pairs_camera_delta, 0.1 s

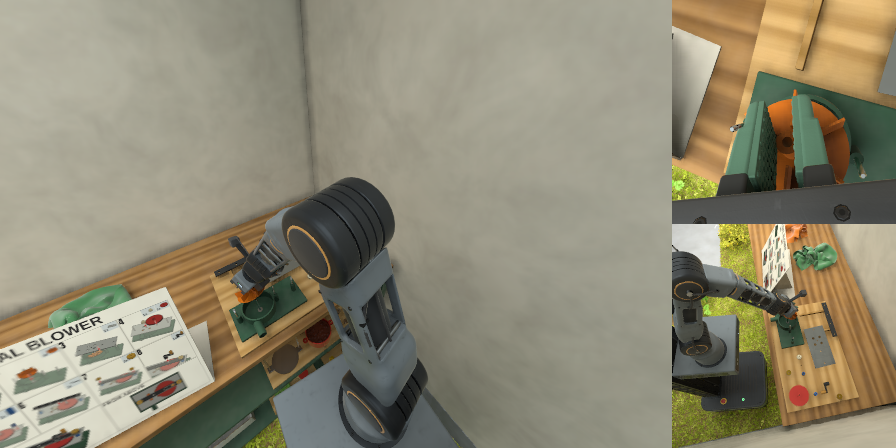R -271 171 665, -56 46 69, 47 -50 72, 15. Base. Camera 737, 0 -74 -67

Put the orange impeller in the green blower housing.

position x=+4 y=+2 z=-4 rotation rx=+3.0 ry=-3.1 rz=+1.9 grip=-15
